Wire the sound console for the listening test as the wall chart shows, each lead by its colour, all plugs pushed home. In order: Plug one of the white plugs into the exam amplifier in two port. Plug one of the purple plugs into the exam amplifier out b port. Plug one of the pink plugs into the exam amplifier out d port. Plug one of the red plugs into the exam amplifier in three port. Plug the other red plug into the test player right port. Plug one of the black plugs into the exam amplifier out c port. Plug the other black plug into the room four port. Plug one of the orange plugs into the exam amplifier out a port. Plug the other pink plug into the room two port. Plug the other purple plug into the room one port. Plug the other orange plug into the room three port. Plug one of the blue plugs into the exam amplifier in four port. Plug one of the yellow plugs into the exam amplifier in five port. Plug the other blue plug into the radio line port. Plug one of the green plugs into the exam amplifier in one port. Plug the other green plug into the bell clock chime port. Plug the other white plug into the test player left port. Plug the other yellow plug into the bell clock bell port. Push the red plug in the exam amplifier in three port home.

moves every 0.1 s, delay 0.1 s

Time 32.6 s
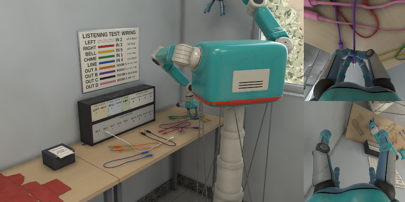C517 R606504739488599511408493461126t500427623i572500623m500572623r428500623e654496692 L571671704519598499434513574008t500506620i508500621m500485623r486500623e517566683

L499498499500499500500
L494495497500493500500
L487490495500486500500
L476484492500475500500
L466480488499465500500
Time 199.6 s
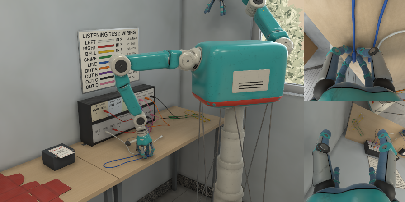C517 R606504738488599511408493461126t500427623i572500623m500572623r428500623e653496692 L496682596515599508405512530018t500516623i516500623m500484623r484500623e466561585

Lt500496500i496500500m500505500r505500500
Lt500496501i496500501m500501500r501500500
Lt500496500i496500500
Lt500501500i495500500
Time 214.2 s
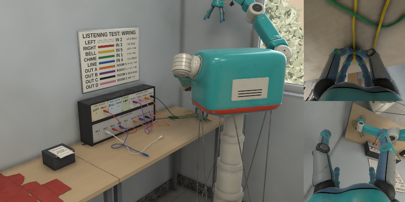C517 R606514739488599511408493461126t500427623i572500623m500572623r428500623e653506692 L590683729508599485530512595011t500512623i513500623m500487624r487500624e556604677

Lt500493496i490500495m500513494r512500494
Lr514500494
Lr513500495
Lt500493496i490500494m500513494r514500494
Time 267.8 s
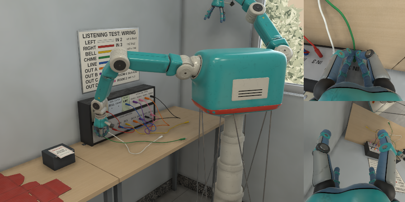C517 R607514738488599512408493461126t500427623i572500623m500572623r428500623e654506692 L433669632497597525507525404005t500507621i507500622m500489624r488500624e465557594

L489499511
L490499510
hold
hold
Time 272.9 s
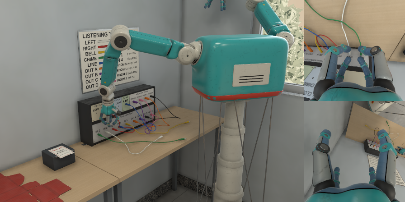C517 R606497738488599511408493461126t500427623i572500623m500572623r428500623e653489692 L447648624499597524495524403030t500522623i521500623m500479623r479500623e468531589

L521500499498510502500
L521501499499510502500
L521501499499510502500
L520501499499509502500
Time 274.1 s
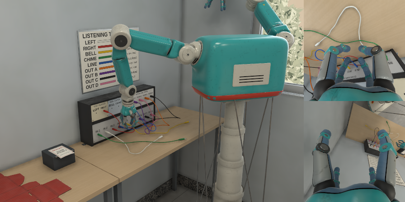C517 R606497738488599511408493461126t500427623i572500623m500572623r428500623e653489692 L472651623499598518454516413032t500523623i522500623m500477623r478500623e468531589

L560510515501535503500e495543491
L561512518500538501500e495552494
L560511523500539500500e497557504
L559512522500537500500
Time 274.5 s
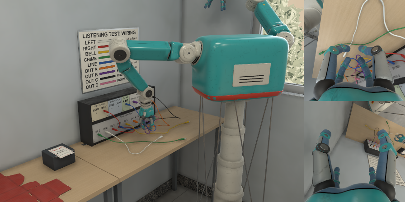C517 R606497738488599511408493461126t500427623i572500623m500572623r428500623e653489692 L497655628503598517418513444032t500523623i522500623m500477623r478500623e466548587

L559513522500537500500
L559513521500536500500
L558514521500534500500
L551517519500529501500
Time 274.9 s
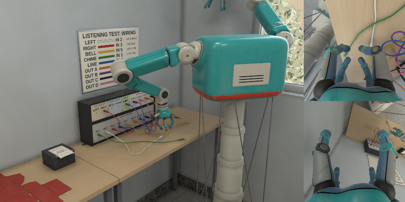C517 R606497738488599511408493461126t500427623i572500623m500572623r428500623e653488692 L525662639513598512401513503032t500523623i522500623m500477623r478500623e468575595

L542519516500524500500
L528518510500516500500
L512515504
L502509500501501500500
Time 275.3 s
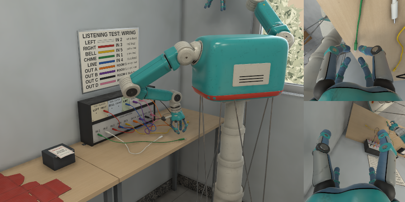C517 R606497739488599511408493461126t500427623i572500623m500572623r428500623e653488692 L543670646516598506408513538032t500523623i522500623m500477623r478500623e476594609

L500503499
hold
hold
L499503500
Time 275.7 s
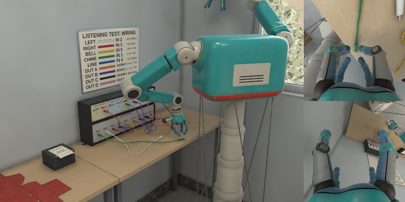C517 R606497738488599511408493461126t500427623i572500623m500572623r428500623e653488692 L544673646516598507409512539032t500523623i522500623m500477623r478500623e477595609

L498507501500501500500
L498514502499502500500
L498519503500502500500
L499517502
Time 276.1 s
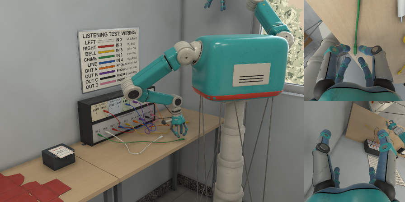C517 R606497738488599511408493461126t500427623i572500623m500572623r428500623e653488692 L543676647516598506409513540032t500523623i522500623m500477623r478500623e478596610

L500513500
L500508499
L501503500
L501503499
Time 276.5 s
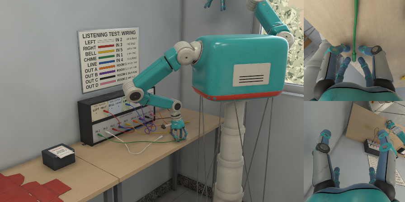C517 R606497738488599511408493461126t500427623i572500623m500572623r428500623e653488692 L543682648516598506410512541031t500522623i522500623m500477623r478500623e480599610

hold
Li501500501
Lt500502501
L501502499t500498501i497500501m500504500r504500500
L500501499t500496500i496500500r505500500
L500500499m500504500
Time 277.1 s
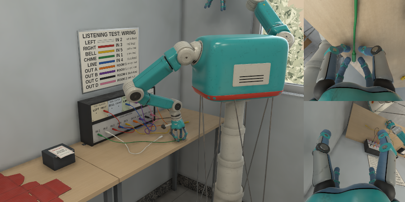C517 R606497738488599511408493461126t500427623i572500623m500572623r428500623e653488692 L543682648516599506410512541029t500521623i521500623m500479623r479500623e480599610

Lt500495500i495500500m500505500r505500500
Lr505500500
Lt500496501i496500501m500505500r505500500
L500499499t500496500i496500500m500505500r505500500
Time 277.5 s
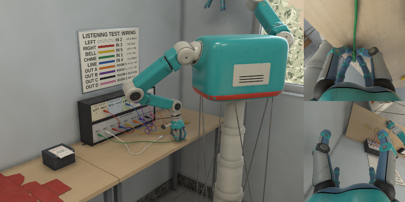C517 R606497738488599511408493461126t500427623i572500623m500572623r428500623e653488692 L543682647516598506410512541019t500515623i516500623m500484623r484500623e480599610

Lt500496500i495500500m500505500r505500500
Lt500495500i495500500m500505500r506500500
Lt500496500i495500500m500500499r500500499
Lt500499500i498500499m500502499r503500499
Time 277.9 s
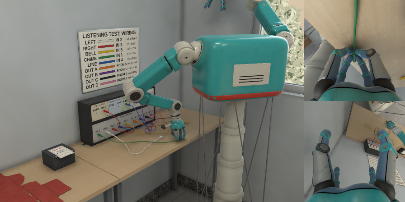C517 R606497738488599511408493461126t500427623i572500623m500572623r428500623e653488692 L543682647516598506410512541011t500511623i512500624m500487624r488500624e480599610

Lt500494496i489500494m500512494r512500494
Lm500512495
Lt500494497m500512495r513500494
Lt500494497i490500495m500513494r514500493
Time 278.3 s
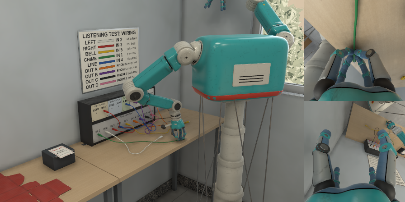C517 R606497738488599511408493461126t500427623i572500623m500572623r428500623e653488692 L543682647516598506410513541009t500509622i509500623m500487624r488500624e479599610

L500497500t500493497i489500494m500514493r515500492
L500493500t500493496i488500493m500516491r516500491
L500483500t500493496i487500493m500517491r518500490
L501474500t500492496i486500492m500518490r519500489
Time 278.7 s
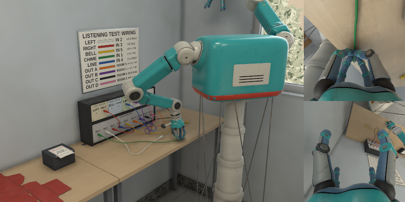C517 R606497739488599511408493461126t500427623i572500623m500572623r428500623e653488692 L543680647516598506410512541007t500507622i509500622m500487624r488500624e479598610

L501475500t500491495i485500491m500519489r520500488
L501481500i484500490m500521488r522500487
L500490499t500490494i482500489m500522487r523500486
L500496499t500489493i481500488m500523486r524500485
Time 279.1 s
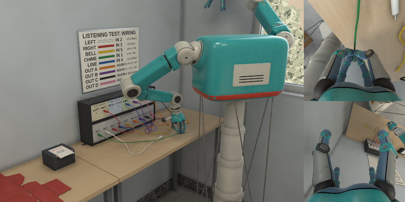C517 R606497739488599511408493461126t500427623i572500623m500572623r428500623e653488692 L543671648516598506410512541007t500507622i508500622m500487624r488500624e476594610

Lt500488493i480500487m500524485r525500484
Lt500487492i479500486m500525484r526500483
L499499499t500487491i478500484m500527482r527500481
L493498496499495500500t500486490i477500483m500528481r529500480
L484496491499488499500t500485490i476500482m500529480r530500479
L470492484500479499500t500485489i475500481m500530479r531500478
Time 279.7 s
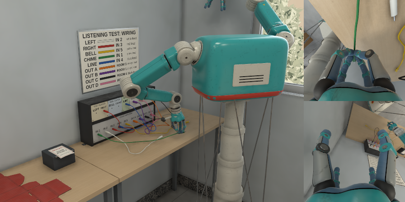C517 R606497739488599511408493461126t500427623i572500623m500572623r428500623e653488692 L542671647516598506408513538006t500507621i508500622m500488624r488500624e476593609

L457490478501470499500t500484489i474500480m500531478r532500477
L449488474501464500500t500483488i473500479m500532476r532500475
L447486474501462500500
L446482478501461499500
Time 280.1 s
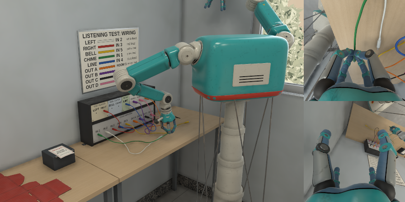C517 R606497738488599511408493461126t500427623i572500623m500572623r428500623e653488692 L525667638513598513401513498006t500507621i508500622m500488624r488500625e469578593

L446477483501460499500
L447471489501460500500
L449466494501461500500t500482487i472500477m500533474r534500473
L450463497501461500500t500480485i469500473m500536470r537500469
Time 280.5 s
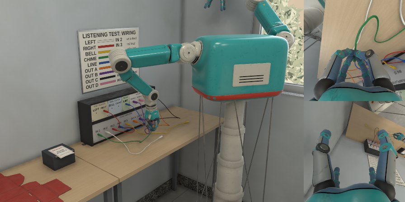C517 R606497738488599511408493461126t500427623i572500623m500572623r428500623e653488692 L501658631503598520419514443006t500507621i508500622m500488624r488500625e467553584

L456462500501460499500t500478483i467500471m500537467r538500466
L477459508501459499500t500478482i467500469m500538466r539500464
L497460517501459500500t500477481i466500468m500539464r540500463
L495473529501464501500i465500467m500539463r540500462
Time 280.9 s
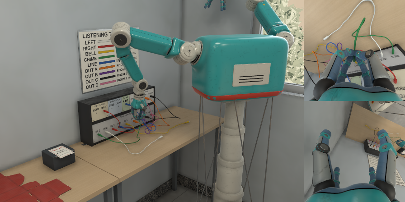C517 R606497738488599511408493461126t500427623i572500623m500572623r428500623e653488692 L485641632492598520465516408005t500506621i508500622m500488624r488500625e470526592

L483489539500471500500
L472498542500480499500t500478483i467500471m500537467r538500466
L468501539500489499500t500484488i474500479m500531476r533500475
L473502531500495500500
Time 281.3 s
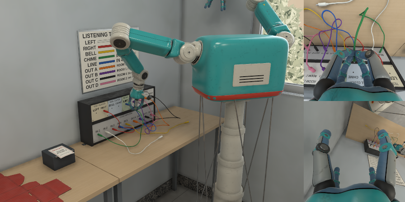C517 R606497738488599511408493461126t500427623i572500623m500572623r428500623e653488692 L478635647483598515507516402005t500506621i507500622m500488624r488500625e468532591

L481504521
L488504512
L493503506
L497500502
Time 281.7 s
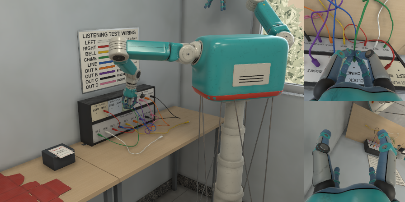C517 R606497739488599511408493461126t500427623i572500623m500572623r428500623e653488692 L468636657483598514512516402005t500506621i507500622m500488624r488500625e466545591

L499499501
hold
L500499499500499500500
hold
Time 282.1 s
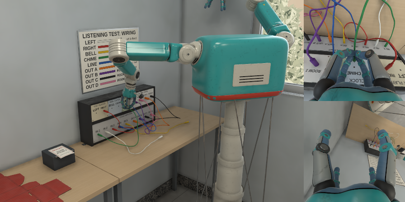C517 R606497739488599511408493461126t500427623i572500623m500572623r428500623e653488692 L467637658483598514512516402005t500506621i507500622m500488624r488500625e465546591

hold
L498498501501502501500
L494498502501505501500
L490498504500507501500
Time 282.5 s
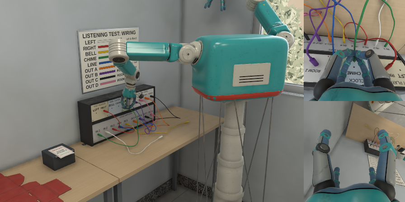C517 R606497739488599511408493461126t500427623i572500623m500572623r428500623e653488692 L467637659482597514511516402005t500506621i507500622m500488624r488500625e465546591

L488497505500507501500
L489498506501505501500
L492498506
L495499505
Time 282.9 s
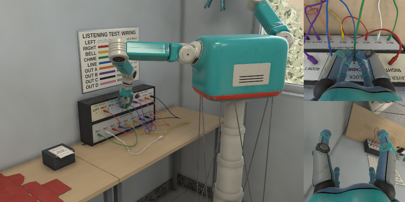C517 R606497739488599511408493461126t500427623i572500623m500572623r428500623e653488692 L462636661482597516502517401005t500506621i507500622m500488624r488500625e465546591

L496499504
Lt500481486i471500475m500534472r536500470
Lt500479484i468500471m500537468r538500466
Lt500477481i466500467m500539463r541500461
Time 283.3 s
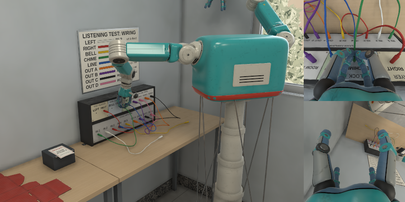C517 R606497738488599511408493461126t500427623i572500623m500572623r428500623e653488692 L461636662482597516502517401005t500506621i507500622m500488624r488500625e465548592

hold
hold
L498499502
L496499504
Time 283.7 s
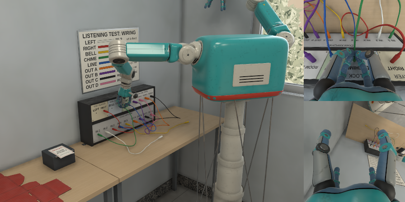C517 R606497738488599511408493461126t500427623i572500623m500572623r428500623e653488692 L461636662482597517502517401005t500506621i507500622m500488624r488500625e465548592

L494498506
L491498508
L490499510
L490499509
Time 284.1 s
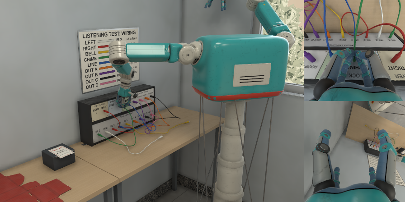C517 R607497738488599512408493461126t500427623i572500623m500572623r428500623e653488692 L460636663483597516502517401005t500506621i507500622m500488624r488500625e465549592

L492498508
hold
hold
L496498504501500501500t500479484i469500471m500537468r538500466
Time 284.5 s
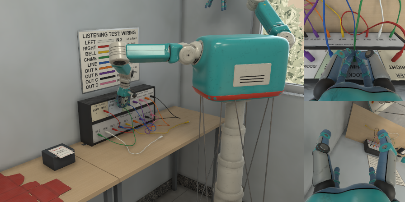C517 R607497738487599512408493461126t500427623i572500623m500572623r428500623e653488692 L459636664483597515502516401005t500506621i507500622m500488624r488500625e465550593

L500498500500500500500t500490492i482500486m500524483r524500482
Lt500504500i501500498m500505496r505500495
L501499499t500509502i508500501m500497499r497500498
L501498499t500510503i509500502m500496499r496500499
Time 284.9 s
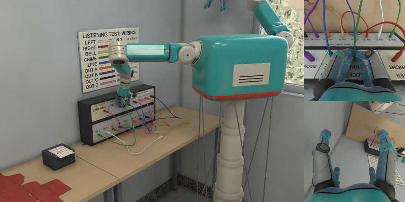C517 R606497739488599511408493461126t500427623i572500623m500572623r428500623e653488692 L459636664484598515502515401006t500507621i508500622m500488624r488500624e465549593

Lt500510503i509500502
Lt500504501i504500501
Lt500499500i501500500m500499500
L501497498t500505500i506500500m500493501r493500500
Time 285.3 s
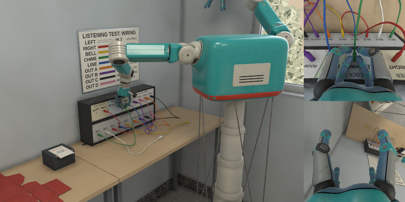C517 R606497739488599511408493461126t500427623i572500623m500572623r428500623e653488692 L460636664483597515502516401020t500517623i516500623m500484623r484500623e465549593

L503493497
L509489492500501500500m500494500
L518487484500504500500m500497500
L530490475499508499500
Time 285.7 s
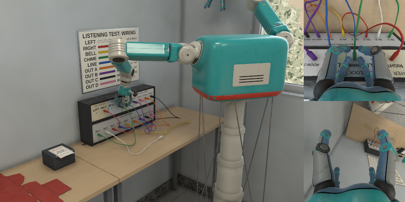C517 R606497739488599511408493461126t500427623i572500623m500572623r428500623e653488692 L461634662483597515502516401030t500522623i521500623m500479623r479500623e465545592

L541497468499512499500
L549506465498516498500
L554513468498520498500
L555519475498526499500
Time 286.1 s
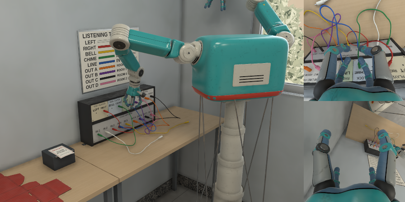C517 R606497738488599511408493461126t500427623i572500623m500572623r428500623e653488692 L478633649488598516485514402031t500522623i522500623m500478623r477500623e468531592

L557524483499531500500e493553487
L557528491499534500500e496571487
L557531497500536500500e504584487
L554535503500537500500e511584495
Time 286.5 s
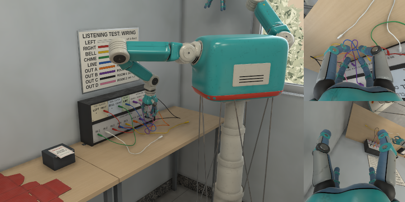C517 R606497738488599511408493461126t500427623i572500623m500572623r428500623e653489692 L503643642496598518444513418031t500522623i522500623m500478623r477500623e466551587

L548539511500538500500e515574511
L539541521500537500500
L528541528500534500500
L509534529500526500500
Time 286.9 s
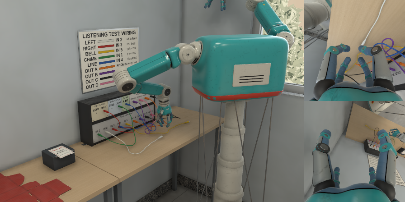C517 R606497738488599512408493461126t500427623i572500623m500572623r428500623e653489692 L523660647507598517409513460031t500522623i522500623m500478623r477500623e472583591

L488523526500514500500
L475512515500505500500
L471505500
L475501491501500500500
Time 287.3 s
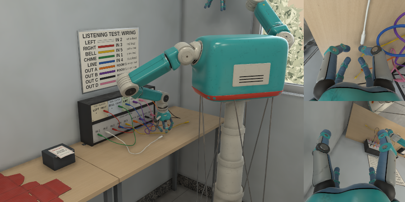C517 R606497739488599511408493461126t500427623i572500623m500572623r428500623e653489692 L521672657511598514402513484031t500522623i522500623m500478623r477500623e473588601

L484500490
L492499494
hold
L499499499
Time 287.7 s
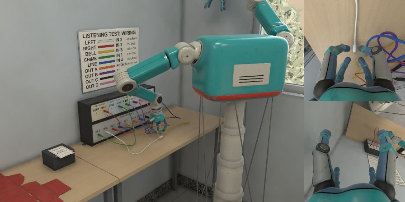C517 R606497738488599511408493461126t500427623i572500623m500572623r428500623e653489692 L513673654511598515402513484031t500522623i522500623m500478623r477500623e471583598

hold
hold
hold
L501502499500501501500
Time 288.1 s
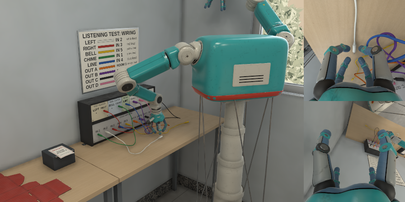C517 R606497738488599511408493461126t500427623i572500623m500572623r428500623e653489692 L513673654511598515402513484031t500522623i522500623m500478623r477500623e471583597

L501507499500502501500
L500514500500502500500
L500518500500502500500
L500517499
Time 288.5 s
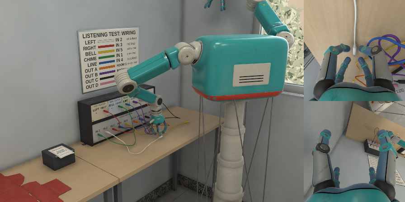C517 R606497738488599511408493461126t500427623i572500623m500572623r428500623e653489692 L513675654510598514402512486031t500522623i522500623m500478623r477500623e472585598

L500512499500501500500
L500507500
L501503500
hold
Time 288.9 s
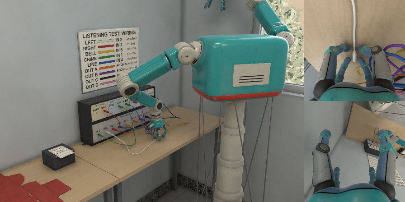C517 R606497738488599511408493461126t500427623i572500623m500572623r428500623e653489692 L513682654510598514401512488031t500522623i522500623m500478623r477500623e473588599

L501502500
Lt500502500
hold
Lt500497501i497500501m500504500r504500500
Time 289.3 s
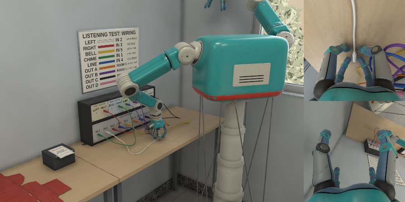C517 R606497738488599511408493461126t500427623i572500623m500572623r428500623e653489692 L513682654510599514401512488031t500522623i522500623m500478623r477500623e473588599

Lt500497501i496500501m500505500r505500500
L501500500m500505500r505500500
Lt500496500i495500500m500505500r505500500
Lt500495500i495500500m500505500r505500500
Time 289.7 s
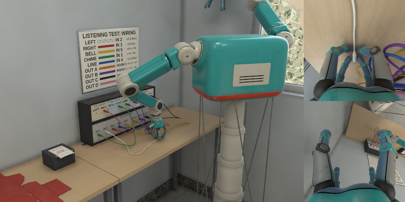C517 R606497738488599511408493461126t500427623i572500623m500572623r428500623e653489692 L513682654510599514401512488024t500519623i519500623m500481623r481500623e473589599

Li495500500m500505500r505500500
Lt500496500i495500500m500506500r506500500
L500500499t500496500i495500500m500506500r506500500
Lt500496500i495500500m500501499r501500499
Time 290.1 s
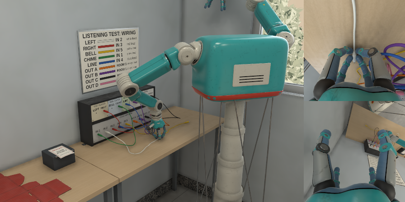C517 R606497738488599511408493461126t500427623i572500623m500572623r428500623e653489692 L513682654510598514401512488014t500514623i513500623m500486624r486500624e473589599

Lt500496500i495500500r500500499
Lt500495498i491500496m500511495r511500495
Lt500495497i491500495m500513495r513500495
Lt500495497
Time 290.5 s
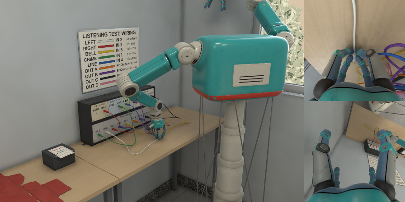C517 R606497738488599511408493461126t500427623i572500623m500572623r428500623e653489692 L513682654511598514401512488010t500511623i510500624m500488623r487500623e473589599

Lt500494497i490500494m500513494r514500494
Lt500493496i489500493m500514492r515500492
L500497500t500492496i488500493m500516492r516500492
L500493500t500492495i487500493m500517491r518500490
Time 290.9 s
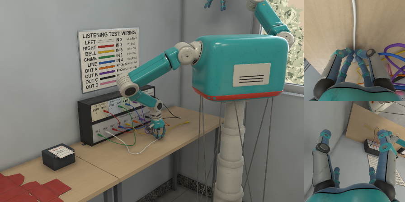C517 R606497738488599511408493461126t500427623i572500623m500572623r428500623e653489692 L513682654511598514401512488009t500510623i509500622m500488624r488500624e473589599

L500482500t500492495i487500492m500518489r519500489
L500473499t500491495i486500492m500520489r520500489
L499475499t500491495i485500490m500521487r521500487
L500481499i484500489m500522486r523500486
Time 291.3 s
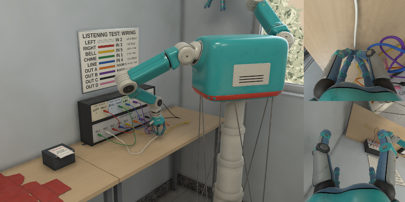C517 R606497739488599511408493461126t500427623i572500623m500572623r428500623e653489692 L513676654511598514401512488006t500508621i508500622m500489624r488500624e471584598

L500489500t500490494i482500488m500523485r524500485
L500496500t500489493i481500487m500524484r525500484
Li480500486m500525483r526500483
Lt500487492i479500485m500526482r527500482
